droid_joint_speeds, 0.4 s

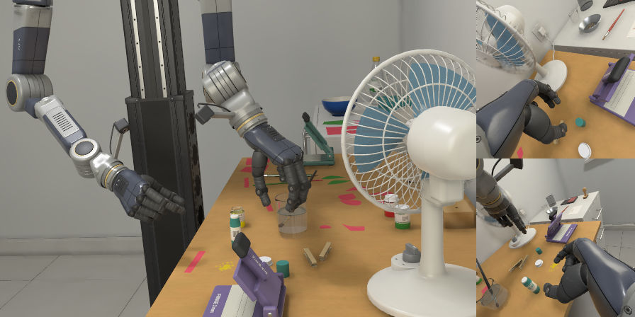R joints -102 -9 49 66 121 -14 -49, 318 145 111, -21 84 -50, 97 24 0, 27, tips 15 17 124, 15 77 125, 6 43 74, -10 40 66, -21 39 59. L joints -13 0 24 91 -30 -68 56, 420 358 145, 0 0 -100, -47 -88 0, 38, tips 15 -20 124, 23 -73 125, 6 -74 125, -10 -40 66, -21 -39 59. Torso joints 758. Camera 1439 460 462, -96 -16 -22, -15 99 -8

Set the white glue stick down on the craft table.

done
